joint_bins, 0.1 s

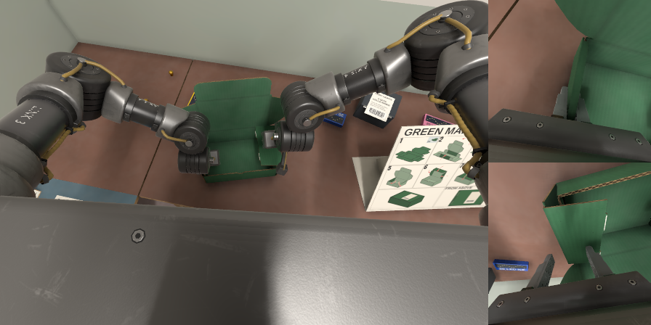R joints 81 9 -123 108 -57 -46 -5, 479 -75 104, 46 9 -88, -18 98 0, 61. L joints 66 17 -119 105 -64 -56 8, 434 158 24, 43 7 -90, 17 -99 0, 9. Torso joints 851. Base. Camera 107 2 743, 41 3 -91, 6 -100 0

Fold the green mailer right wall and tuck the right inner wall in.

128 128 128 128 128 128 128 141 128 128 128 128 128 128 128 21 128 128 128 128
